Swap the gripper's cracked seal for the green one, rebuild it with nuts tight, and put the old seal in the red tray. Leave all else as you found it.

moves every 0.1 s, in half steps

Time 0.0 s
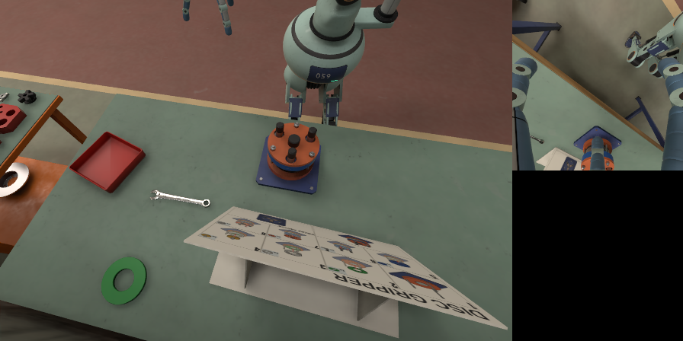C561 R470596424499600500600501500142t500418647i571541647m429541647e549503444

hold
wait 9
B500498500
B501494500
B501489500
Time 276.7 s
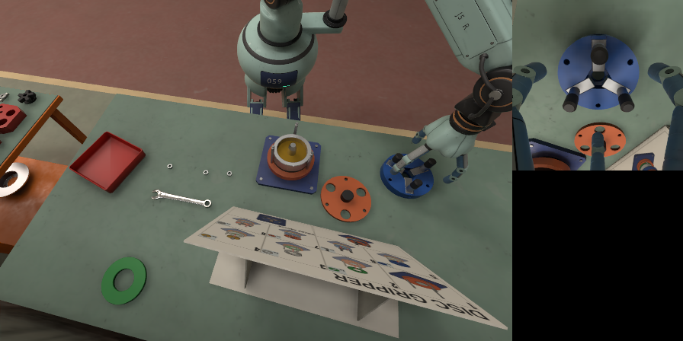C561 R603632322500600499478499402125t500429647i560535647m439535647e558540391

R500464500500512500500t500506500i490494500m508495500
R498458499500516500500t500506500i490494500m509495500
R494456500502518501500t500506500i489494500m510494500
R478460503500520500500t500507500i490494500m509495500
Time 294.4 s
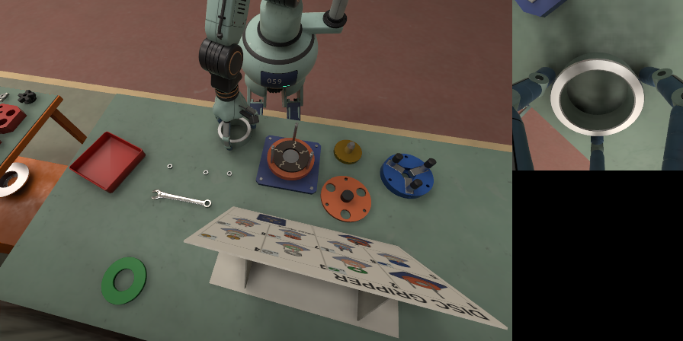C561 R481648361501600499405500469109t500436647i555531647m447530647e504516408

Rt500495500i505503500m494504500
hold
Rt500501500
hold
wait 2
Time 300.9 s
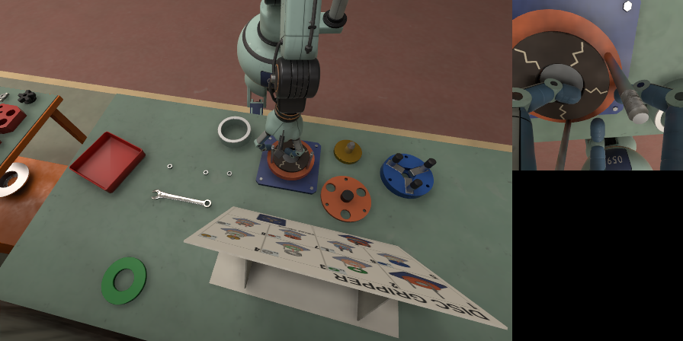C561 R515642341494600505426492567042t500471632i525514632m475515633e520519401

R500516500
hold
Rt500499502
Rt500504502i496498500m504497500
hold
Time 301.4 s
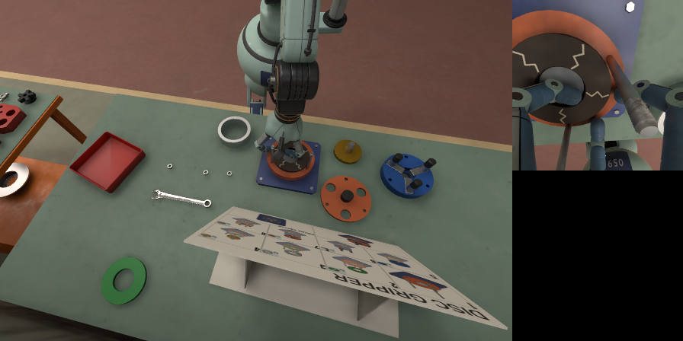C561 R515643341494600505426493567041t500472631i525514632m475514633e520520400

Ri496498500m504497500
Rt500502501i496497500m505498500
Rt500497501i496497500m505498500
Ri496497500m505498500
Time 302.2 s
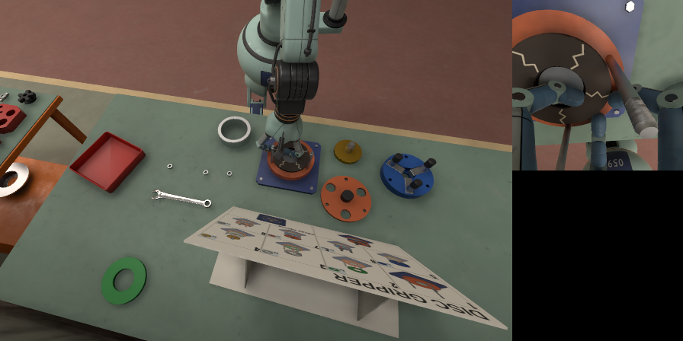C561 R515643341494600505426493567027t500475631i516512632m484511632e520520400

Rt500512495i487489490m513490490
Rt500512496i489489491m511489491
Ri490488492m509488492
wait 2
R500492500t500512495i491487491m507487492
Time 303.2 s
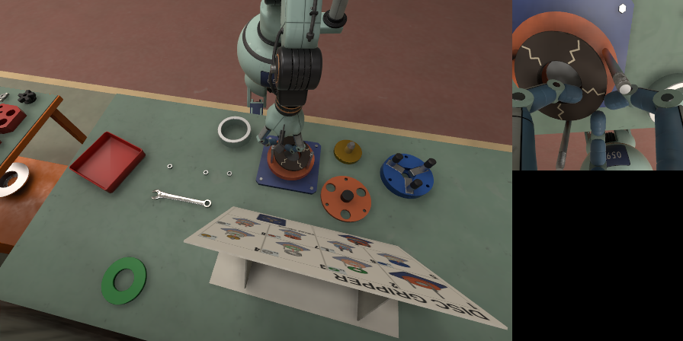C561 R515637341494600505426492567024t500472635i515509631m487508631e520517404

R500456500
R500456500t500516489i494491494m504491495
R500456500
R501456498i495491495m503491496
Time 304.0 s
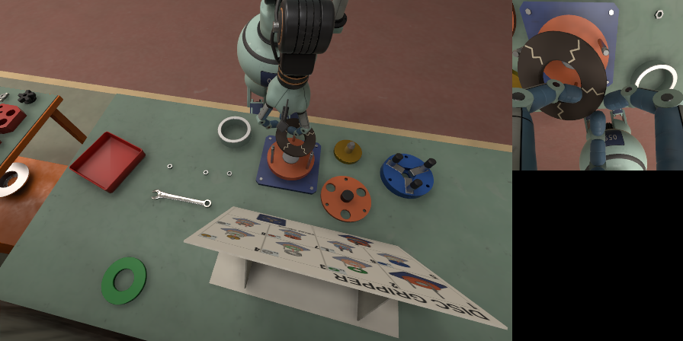C561 R515618341494600505426492567024t500472635i514508630m487508630e520511413

hold
Rt500517487i497491497m501490498
hold
R496500501
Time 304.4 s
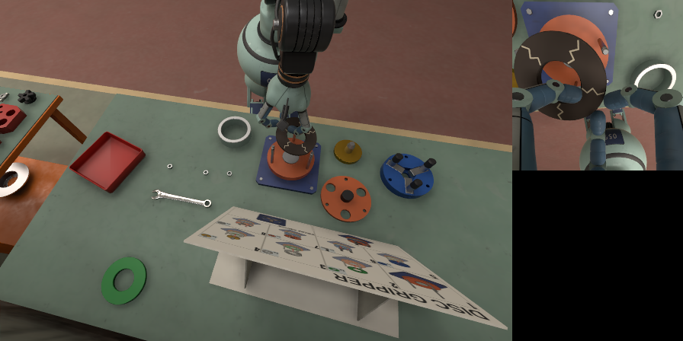C561 R515617341494600505426492567024t500472634i514508631m487508631e520511413

R474500510497500497500
R447500521494500494500
R427498531492500491500
R411498536492500491500
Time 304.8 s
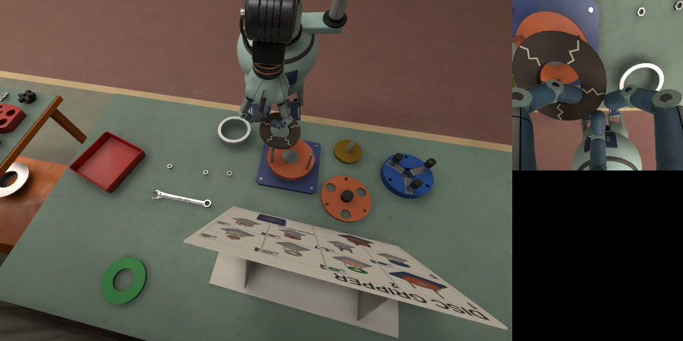C561 R502617346499600501426499567024t500472634i514508631m487508631e517508418

R399500539496500494500
R392500543
R387500544
R387500546
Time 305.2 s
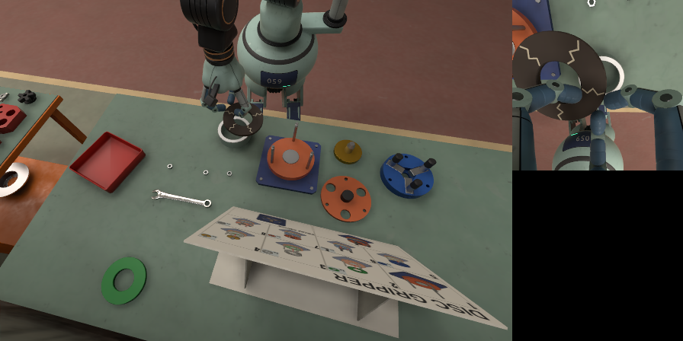C561 R478617356501600499426501567024t500472634i514508631m487508631e511507422

R387500546
R385500545499500502500
R385500543
R387504544
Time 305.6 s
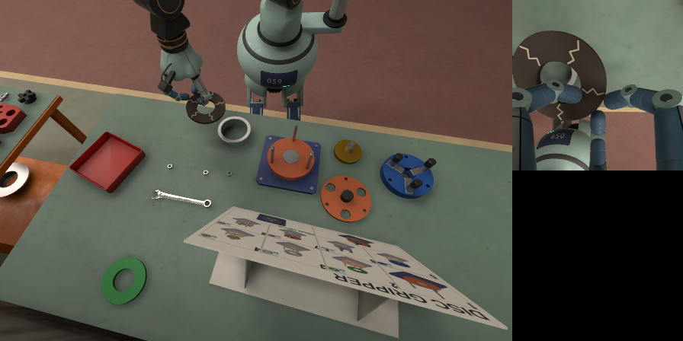C561 R453617366501600498426501567024t500472634i514508631m487508631e504508422

R390518542
R399538539
R423572530
R452598518
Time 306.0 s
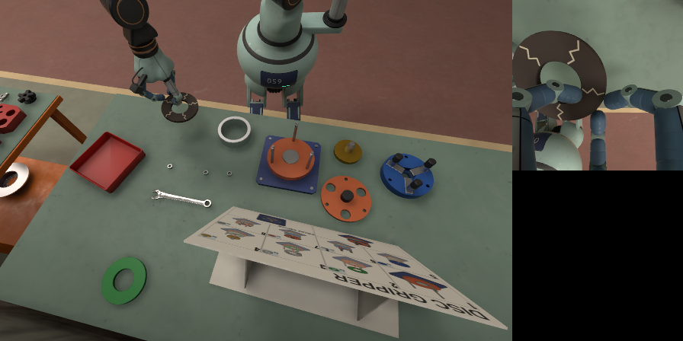C561 R434628374501600499426501567024t500472634i514508631m487508631e491513418

R479604508
R495598503
R503582499
R503566499500500500500
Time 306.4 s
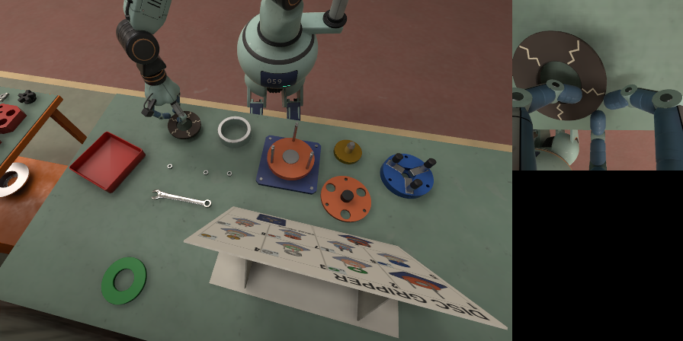C561 R433648374500600499426500567024t500472634i514508631m487508631e482522411

R502548501
R502532501t500514491i498493497m502495498
R501516498t500505498i499497499m500497499
Rt500498503i501499499m499499499
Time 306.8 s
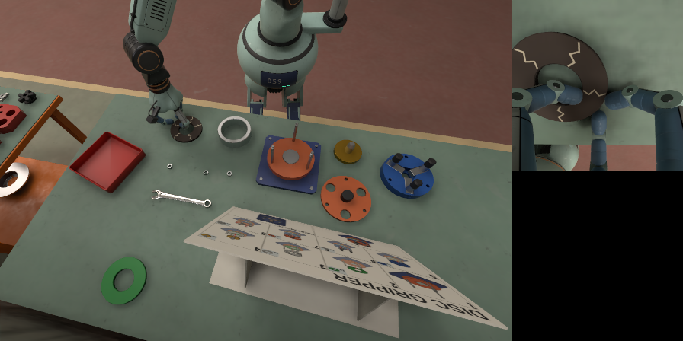C561 R433653374500600499426501567025t500473633i514510632m486510632e479525409

R500506500t500496506i503500500m497500500
Rt500495507i504501500m496501500
hold
Rt500495505i502501500
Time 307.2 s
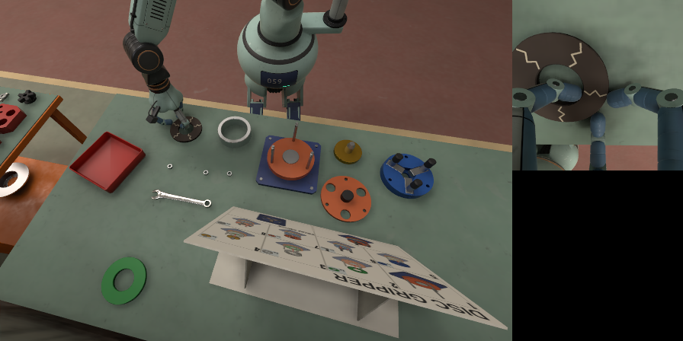C561 R433653374500600499426501567030t500471637i517510632m483510632e479525409

Rt500494504
Rt500495502
Rt500495502
Rt500497499
Rt500495501
Rt500496500
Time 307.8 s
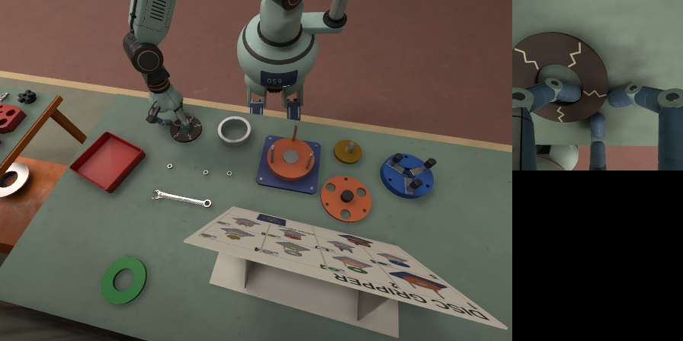C561 R433653374500600499426501567032t500470635i518511632m482511632e479525409

Rt500495501
Rt500495501
hold
Rt500496502
hold
hold
Rt500497501
Rt500496502
hold
hold
hold
hold
hold
hold
hold
Rt500498501
Rt500497502
Rt500497502
hold
Rt500497502
Rt500498501
Rt500497502
Rt500497502
Rt500498501
Rt500497502
Rt500497502
Rt500498501
Rt500497502
Rt500497502
Rt500498501
Rt500497502
Rt500497502
Rt500498501
Rt500497502
Rt500497502
Rt500498501
Rt500497502
Rt500497502
Rt500498501
Rt500497502
Rt500497502
Rt500498501
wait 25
Rt500499502
R502496501
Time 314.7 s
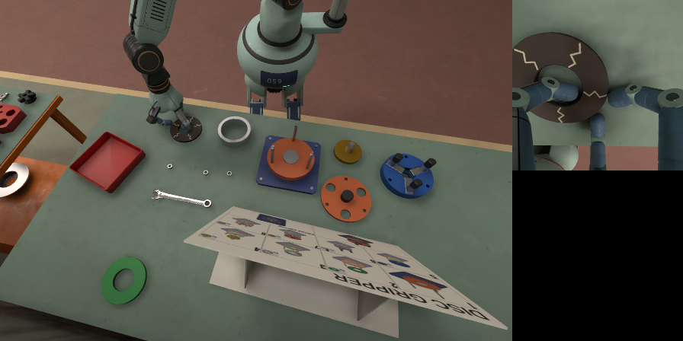C561 R433653374500600499426501567034t500467635i518511632m482511632e479525408

R502482501
R501466498t500500501i502501500m499501500
R501450498t500501499i508504500m492505500
R500440500t500503497i508504501m491505501
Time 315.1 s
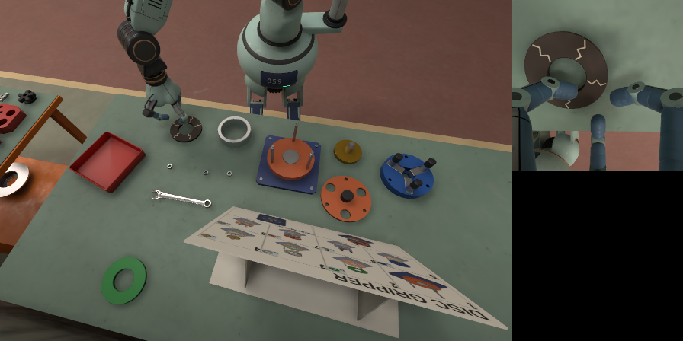C561 R433645374500600499426501567040t500467636i522513632m479513632e482522411

R498436499t500503496
R498446499i503502501
R500472500
hold
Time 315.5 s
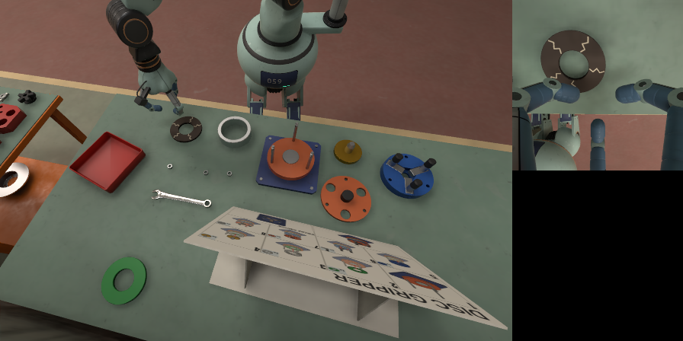C561 R433636374500600499426501567045t500470633i526515633m474516633e486517415

hold
hold
B502497500
Rt500499500 B507492500
B513485500
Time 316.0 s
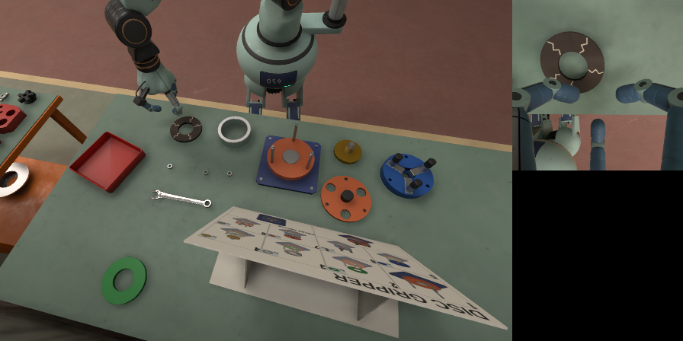C561 R432636373500600499426501567045t500470633i526515633m474516633e485517414

B518479500
B522474500
B525470499
B528467499
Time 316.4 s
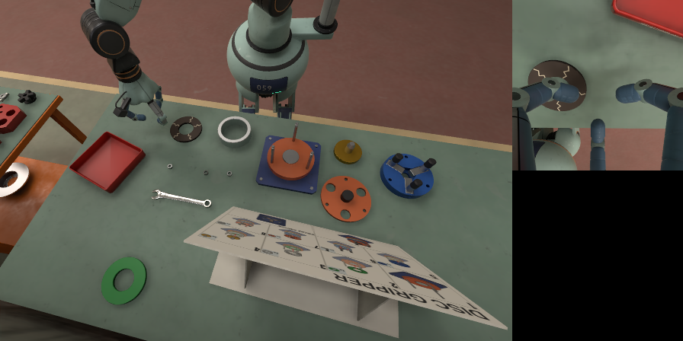C561 R423636366500600499426501567046t500469633i526515633m474516633e474517404

B529466500
B529466500
B527468500
B524471500
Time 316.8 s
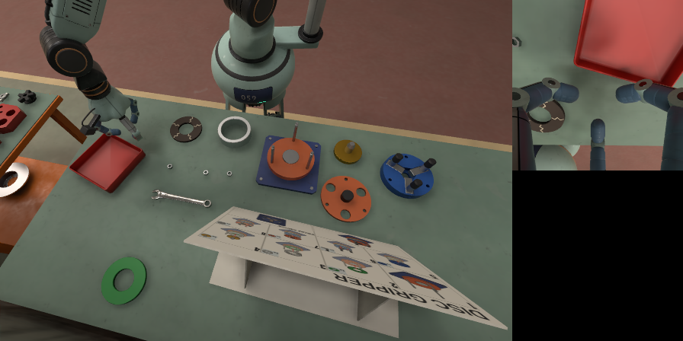C561 R406636351500600499426501567046t500469633i526515633m474516633e459517392

B521475500
B517480499
B512486499
B506493500
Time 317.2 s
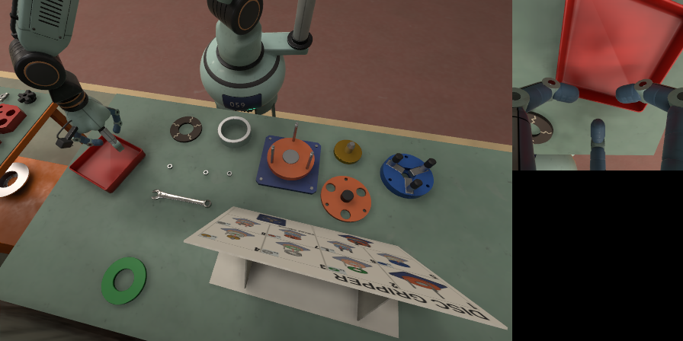C561 R396636344500600499426501567046t500469633i526515633m474516633e450517384

hold
hold
hold
hold
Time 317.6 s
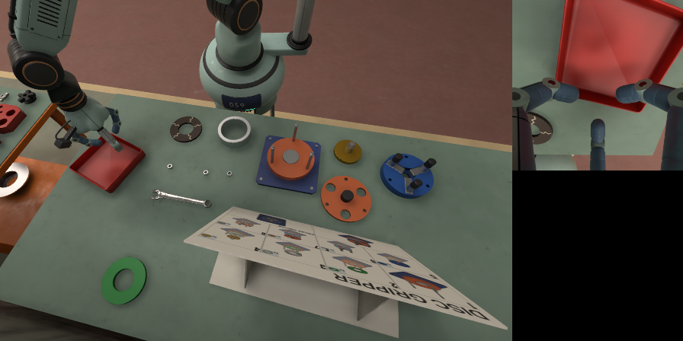C561 R396636344500600499426501567046t500469633i526515633m474516633e450517384

hold
R506500483500506500500t500501500i498499499m502498499
R512500464500512500500t500505498i492496496m508495496
R518500445500516500500t500501500i497498499m503498499
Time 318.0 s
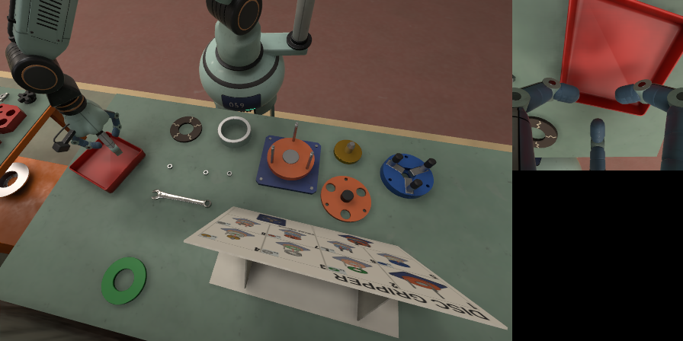C561 R397636340500600499429501571041t500470632i524514632m476514632e450518382

R522500431500520500500t500507497i491495496m509495496
R528500414500526500500t500499501i503502502m497502502
R532502401500530500500t500499501
R534500389500534500500
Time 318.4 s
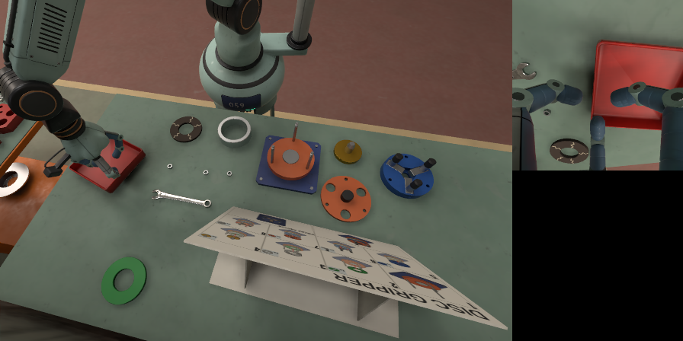C561 R403636322500600500444500583037t500472632i522513631m478513631e451523375

R535500385500536500500
R537502386500536500500
R537502384498534499500
R537500384497534501500
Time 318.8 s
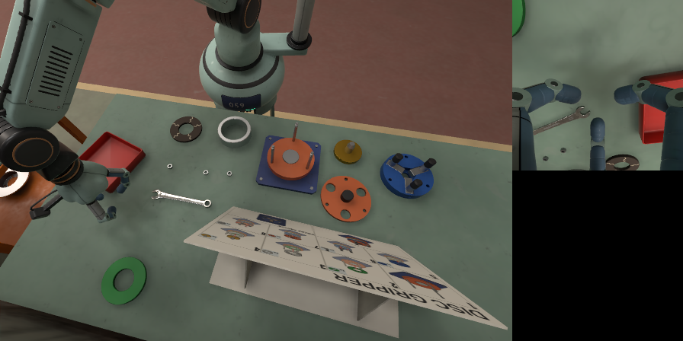C561 R411636296500600500468500595041t500471633i524515632m476514632e452534362

R536500388497534501500
R534502395498530499500
R527506408498524499500
R519518433498514499500
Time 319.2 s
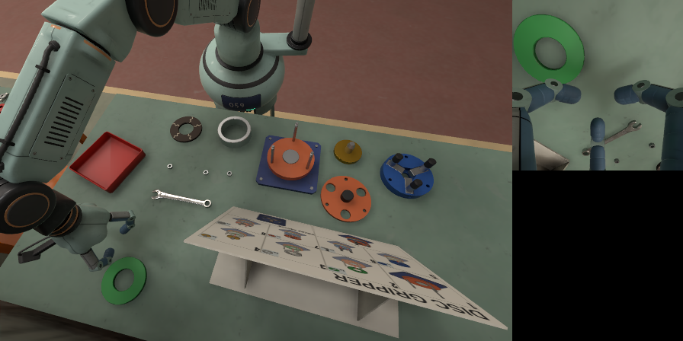C561 R418636274500600500490500599041t500471633i524515632m476514632e453551350

R513528458
R507522479
hold
hold
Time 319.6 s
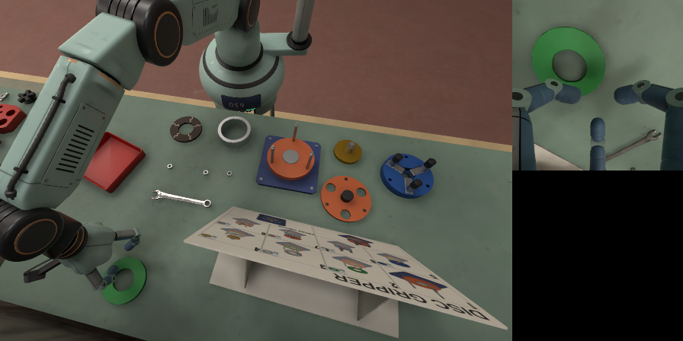C561 R420640268501600499492501600041t500471633i524515632m476514632e453559347

hold
hold
R497522495506500502500
R496544492510500501500
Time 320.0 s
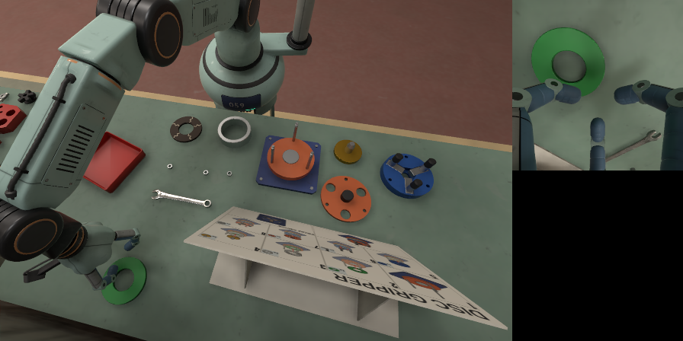C561 R420642268500600501492499600041t500471633i525515632m476514632e452561346

R498554493512500502500
R500548494510500501500
R501538496
R500528500502500501500
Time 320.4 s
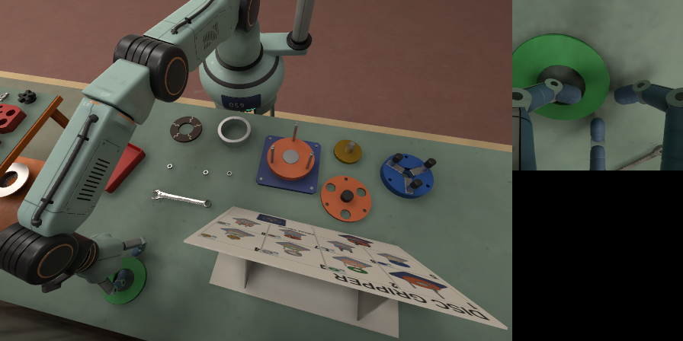C561 R419651267500600508492492599041t500471633i525515632m476514632e451577342

R500514500
R500506500
hold
hold
Rt500506501i496497500m504498500
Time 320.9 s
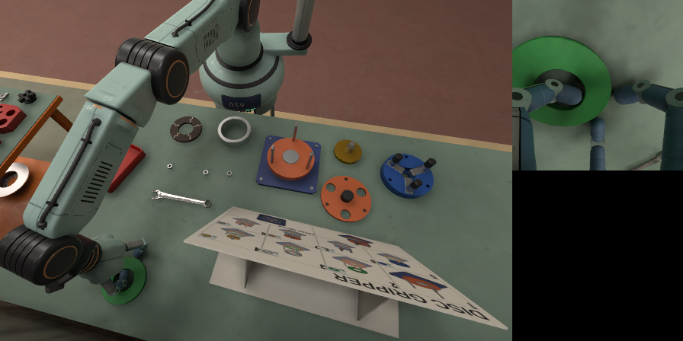C561 R419653267499600507492493599041t500472632i525515632m476514632e451578342

hold
Rm504498500
Rt500499501i496498500m501499500
Ri499500500
Rt500502499i494497497m506496497
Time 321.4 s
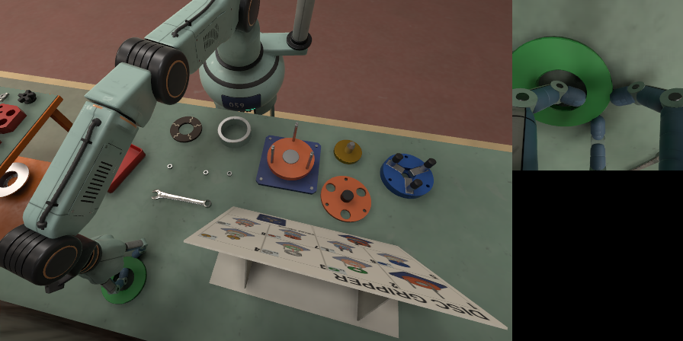C561 R419653267499600507492493599032t500476632i520512633m478513633e451578342

Rt500507496i490494493m512493493
Rt500510495i487491491m515491491
Rt500510495m512491492
Rt500511495i488490492m510489493
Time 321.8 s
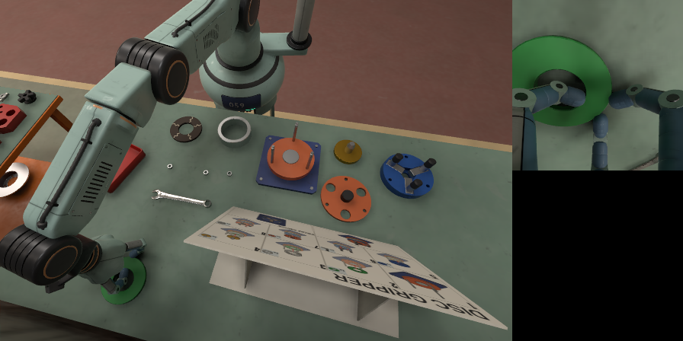C561 R419653267499600507492493599027t500476632i517512631m485513631e451578342

Ri489489492m508489493
Ri490489492
hold
R500498500i490488492m507488493
R500488500
R500478500
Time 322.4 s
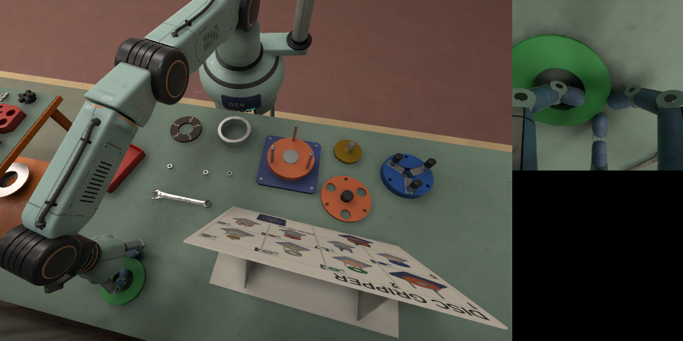C561 R419653267499600508492492599026t500476633i516511631m485512631e451577342

R500468500t500512493i492488492m506489493
R500466500
R500464500
R500472500
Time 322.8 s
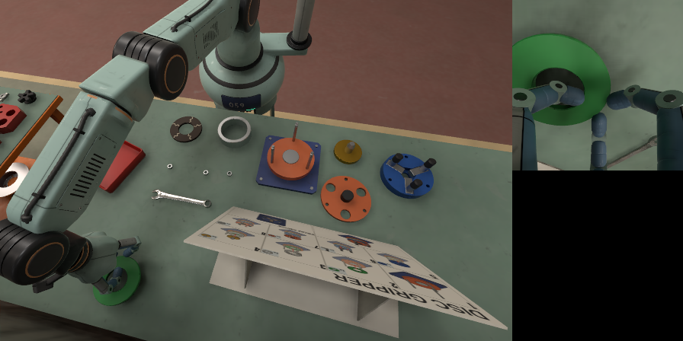C561 R419645267499600508492492599026t500476632i515511631m485511631e451575342

Ri494488493m506489494
hold
hold
hold
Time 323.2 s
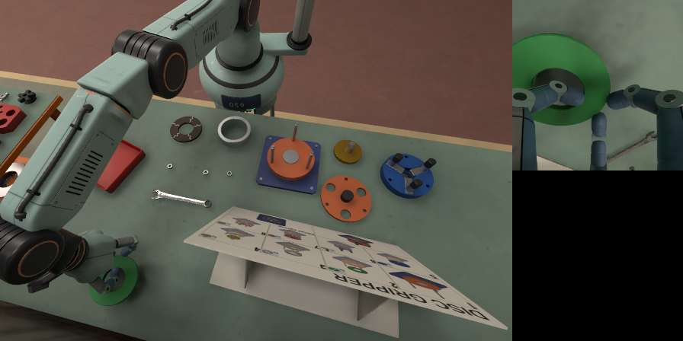C561 R419644267499600508492492599026t500475632i516511631m485511631e451574343

R500490500t500513493i494488493m504489495
R500482500
R500486500
Ri495487493
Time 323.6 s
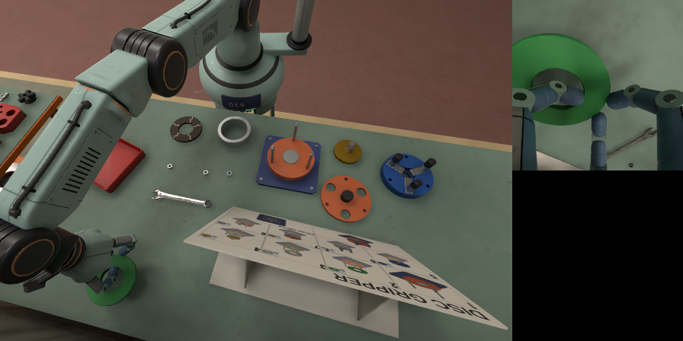C561 R419642267499600508492492599026t500475632i516511631m485511631e451573343

R500498500
hold
Rt500513492i496487493m503489495 B499501500
B496504500
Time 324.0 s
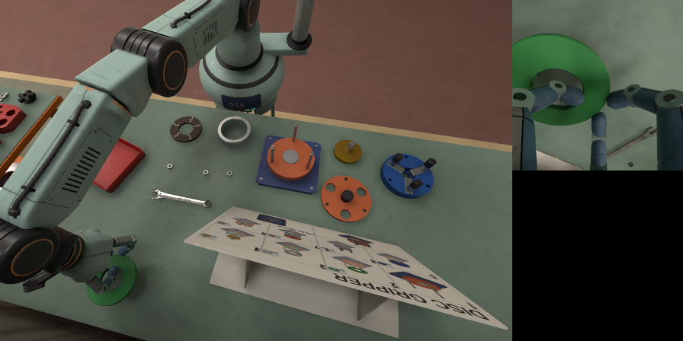C561 R419642267499600508492492599026t500475632i516510631m485511631e452573343

B489511500
B481518500
Rm502488495 B475525500
B471530500
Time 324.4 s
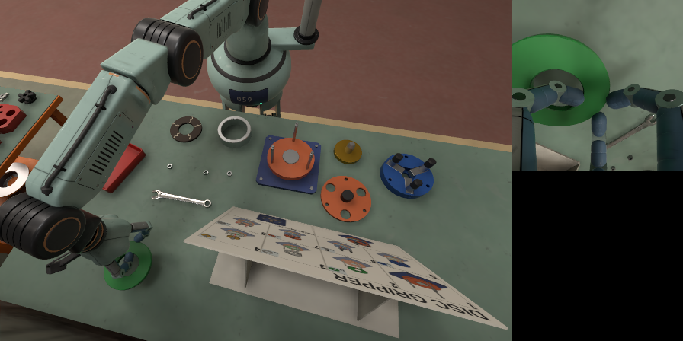C561 R428641276499600508492492599025t500475632i516510631m485510631e459573350

B468532501
B467532501
B469530500
B473527500
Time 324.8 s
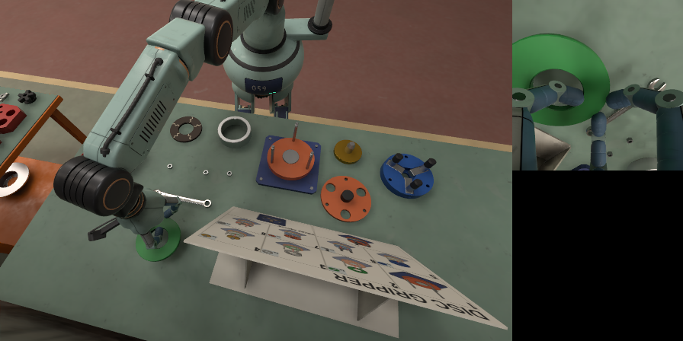C561 R442641290499600508492492599025t500475632i516510631m485510631e473573364

B479521500
B485514500
B493507500
hold
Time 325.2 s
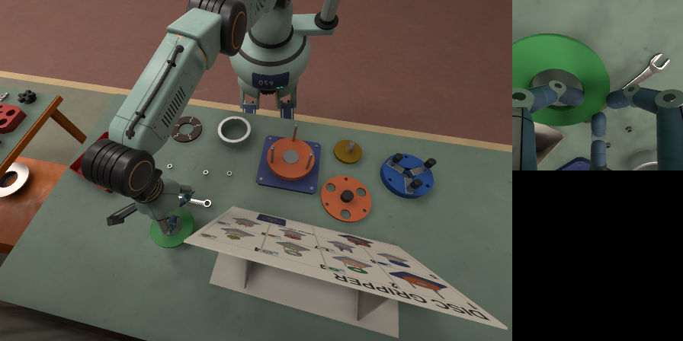C561 R447641296499600508492492599025t500475632i516510631m485510631e479573371

hold
hold
hold
hold
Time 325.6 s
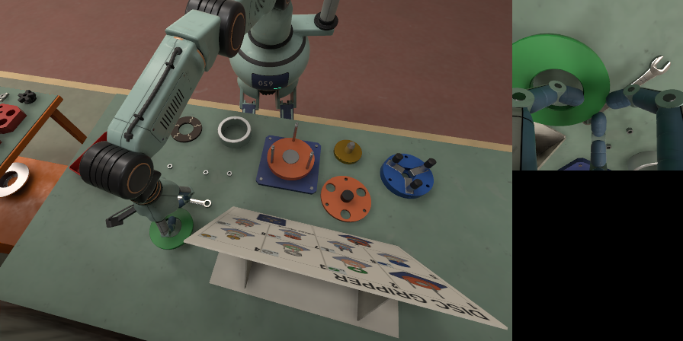C561 R447641295499600508491492599025t500475632i516510631m485510631e479573371

hold
R505474510503500499500
R508446520506498500500
R508422520508494501500
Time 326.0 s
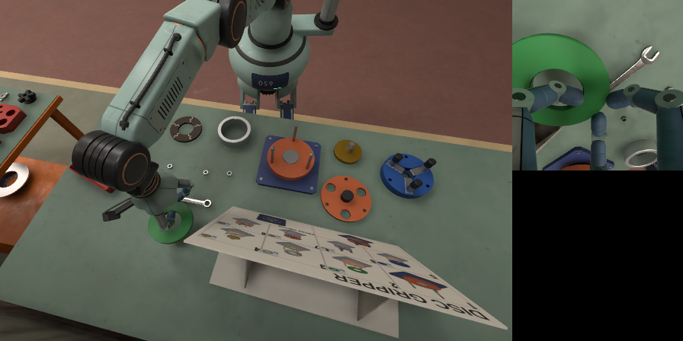C561 R448634298499599511490489599026t500475632i516510631m485510631e480569372

R508414513506488500500
R516418516504478499500
R529430526503472499500
R545458544502472501500
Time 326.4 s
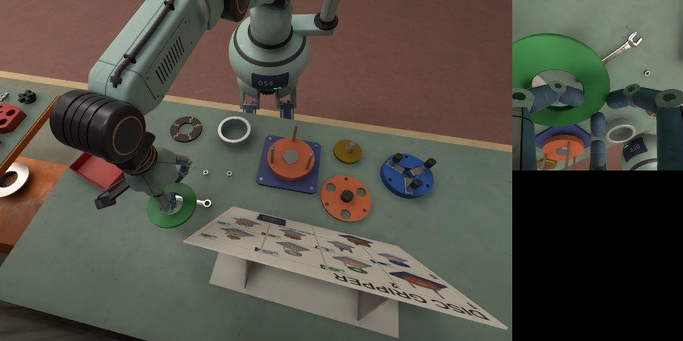C561 R453618302497599513474487596026t500475631i516510632m484510632e483557375

R553484557500476500500
R561496566500476500500
R574498572500472500500
R585500576502470501500
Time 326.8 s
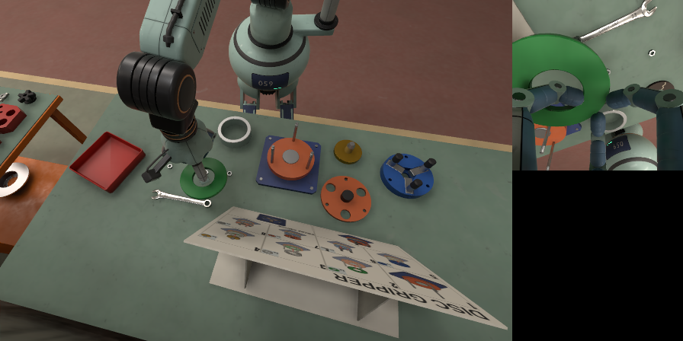C561 R468617316494599512455487588026t500475631i516510632m484510632e494532387

R594500572503468499500
R598500569501468498500
R599500563501470498500
R601498558503470499500
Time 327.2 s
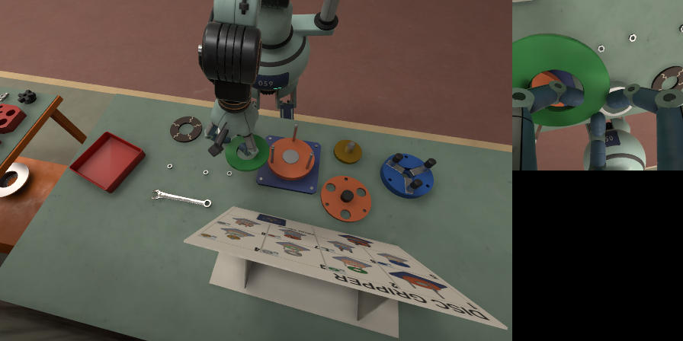C561 R487617329492599510438487577026t500475631i516510632m484510632e505518400

R599498551502474501500
R595500543500480500500
R581502535501490498500
R569504528
